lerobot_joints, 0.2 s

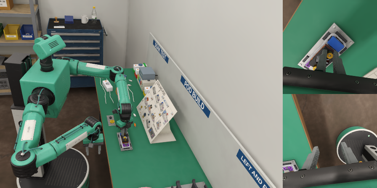R joints 76 80 -78 133 87 -90 -51, 402 -361 113, 1 0 -100, -97 -24 -1, 55. L joints 87 2 -98 80 -92 82 -145, 566 -113 52, 0 1 -100, 69 72 0, 15. Torso joints 577. Base. Camera 587 -1340 1167, 5 84 -54, 100 1 10
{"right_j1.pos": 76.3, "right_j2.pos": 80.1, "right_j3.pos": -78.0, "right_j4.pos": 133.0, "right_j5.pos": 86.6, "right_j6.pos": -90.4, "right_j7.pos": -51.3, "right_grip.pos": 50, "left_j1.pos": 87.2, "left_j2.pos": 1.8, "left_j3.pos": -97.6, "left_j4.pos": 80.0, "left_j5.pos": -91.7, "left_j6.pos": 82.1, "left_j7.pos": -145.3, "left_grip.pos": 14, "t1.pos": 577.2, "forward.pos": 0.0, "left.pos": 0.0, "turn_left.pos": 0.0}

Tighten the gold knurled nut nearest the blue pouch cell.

{"right_j1.pos": 76.3, "right_j2.pos": 80.1, "right_j3.pos": -78.0, "right_j4.pos": 133.0, "right_j5.pos": 86.6, "right_j6.pos": -90.4, "right_j7.pos": -51.3, "right_grip.pos": 50, "left_j1.pos": 87.2, "left_j2.pos": 1.8, "left_j3.pos": -97.7, "left_j4.pos": 80.0, "left_j5.pos": -91.7, "left_j6.pos": 82.0, "left_j7.pos": -152.8, "left_grip.pos": 0, "t1.pos": 577.2, "forward.pos": 0.0, "left.pos": 0.1, "turn_left.pos": 0.0}
